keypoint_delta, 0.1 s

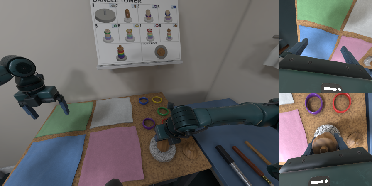R 107 421 266, -8 94 34, 98 0 21, 58. L -376 327 315, 0 100 0, 98 0 21, 110. Base. Head -12 35. Camera 1308, 0 57 82, 100 0 0

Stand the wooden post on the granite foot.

R500499500510501502490501498 L500500500 B500500500 E500501
